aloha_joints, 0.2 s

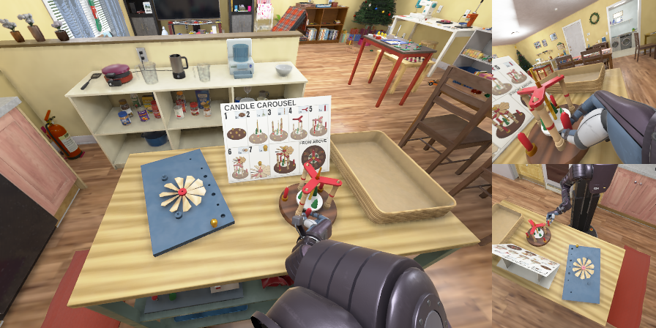R joints -43 7 20 140 -40 -74 140, 216 -417 110, 71 -44 -55, -54 -84 -1, 3, tips 15 27 104, 15 48 106, 5 38 53, -9 36 47, -18 35 43. Torso joints 775. Base. Head -43 44. Camera 108 -58 640, 52 -49 -70, -69 -73 0
[-0.755, 0.124, 0.351, 2.442, -0.699, -1.291, 2.443, 0.04, 0.015, 0.027, 0.104, 0.015, 0.048, 0.106, 0.005, 0.038, 0.053, -0.009, 0.036, 0.047, -0.018, 0.035, 0.043, 0.775, 0.000, 0.000, 0.000, -0.756, 0.769]

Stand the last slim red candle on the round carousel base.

[-0.762, 0.153, 0.473, 2.381, -0.581, -1.300, 2.437, 0.00, 0.017, 0.041, 0.099, 0.016, 0.033, 0.100, 0.005, 0.038, 0.053, -0.009, 0.036, 0.047, -0.018, 0.035, 0.043, 0.775, 0.000, 0.000, 0.000, -0.756, 0.769]
